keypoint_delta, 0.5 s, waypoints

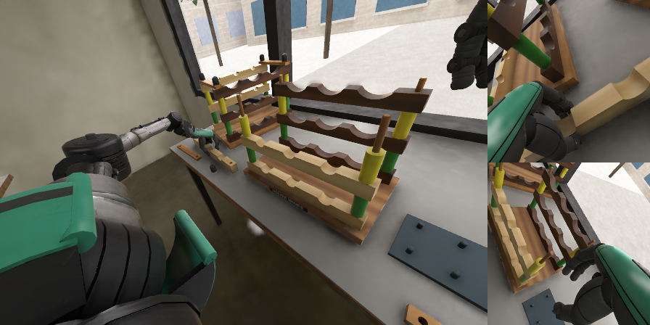R 200 73 148, 1 100 0, 20 0 98, 41, tips 14 19 125, 24 75 125, 6 74 125, -10 40 66, -21 39 60. L -235 415 669, -1 100 0, -78 0 -63, 22, tips 15 -28 124, 24 -65 126, 7 -65 125, -9 -40 60, -21 -40 55. Base. Head 50 28. Camera 1196, -12 60 79, 98 20 0

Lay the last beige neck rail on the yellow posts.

R500500500t500499500i500500500m500500500r500500500l501500499 L500404500513499510489499491t503475492i498514496m499511496r500499498l500498497 B500500500
